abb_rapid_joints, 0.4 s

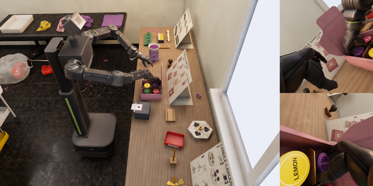R joints 78 3 -111 56 59 -33 24, 643 48 48, 21 -19 -96, 68 74 0, 36, tips 13 6 105, 13 73 106, 5 37 55, -8 35 48, -18 34 44. L joints 67 61 -90 108 8 -28 73, 582 199 140, 42 -15 -89, -82 35 -45, 37, tips 12 -5 105, 13 -73 106, 5 -36 62, -8 -33 56, -18 -33 50. Torso joints 743. Base. Camera 642 -1323 1316, -7 71 -70, 100 6 -4
T_ROB_R: MoveAbsJ [78.2,3.2,-110.7,56.1,59.1,-33.3,24.1], vmax, fine, tool0;
T_ROB_R: g_MoveTo 36.4;
T_ROB_R: Set_thumb [12.6,5.7,104.7];
T_ROB_R: Set_index [12.5,72.6,105.9];
T_ROB_R: Set_middle [5.2,36.9,54.8];
T_ROB_R: Set_ring [-8.4,35.4,48.3];
T_ROB_R: Set_little [-18.0,34.1,43.9];
T_ROB_L: MoveAbsJ [66.7,61.1,-90.3,108.5,8.2,-28.0,72.7], vmax, fine, tool0;
T_ROB_L: g_MoveTo 36.8;
T_ROB_L: Set_thumb [12.0,-5.4,104.8];
T_ROB_L: Set_index [12.7,-73.2,105.8];
T_ROB_L: Set_middle [5.1,-36.4,62.3];
T_ROB_L: Set_ring [-8.0,-33.5,55.7];
T_ROB_L: Set_little [-18.0,-32.8,50.1];
Set_torso [743.2];
Set_base [0.0,0.0,0.0];

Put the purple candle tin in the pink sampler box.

T_ROB_R: MoveAbsJ [79.4,4.0,-110.3,57.9,59.3,-34.4,24.5], vmax, fine, tool0;
T_ROB_R: g_MoveTo 37.8;
T_ROB_R: Set_thumb [12.6,4.7,104.7];
T_ROB_R: Set_index [12.6,73.6,105.9];
T_ROB_R: Set_middle [5.2,36.9,62.8];
T_ROB_R: Set_ring [-8.4,33.4,55.3];
T_ROB_R: Set_little [-17.3,32.8,49.7];
T_ROB_L: g_MoveTo 37.3;
T_ROB_L: Set_thumb [12.2,-5.7,104.8];
T_ROB_L: Set_index [12.7,-73.3,106.1];
T_ROB_L: Set_middle [5.1,-36.5,61.9];
T_ROB_L: Set_ring [-8.1,-33.5,55.0];
T_ROB_L: Set_little [-17.7,-32.9,49.5];
